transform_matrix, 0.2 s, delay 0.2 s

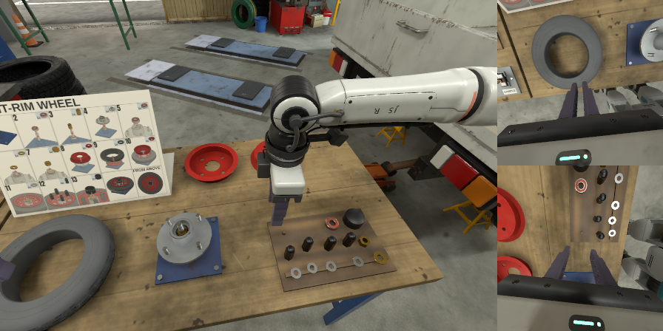R 403 -115 945, 1 0 -100, -99 14 0, 49. L 331 359 998, 0 -1 -100, 0 -100 1, 12. Base. Camera 149 -13 1363, 68 -11 -72, -16 -99 0
right matrix: -0.143 -0.990 0.005 0.403 -0.990 0.143 0.005 -0.115 -0.006 -0.005 -1.000 0.945; gripper: 0.049
left matrix: 1.000 0.000 -0.003 0.331 0.000 -1.000 -0.005 0.359 -0.003 0.005 -1.000 0.998; gripper: 0.012
base: 0.000 0.000 0.000

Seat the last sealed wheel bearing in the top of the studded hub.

right matrix: -0.216 -0.976 -0.005 0.403 -0.976 0.216 -0.004 -0.222 0.005 0.004 -1.000 0.915
left matrix: 1.000 0.000 -0.003 0.331 0.000 -1.000 -0.002 0.359 -0.003 0.002 -1.000 0.998
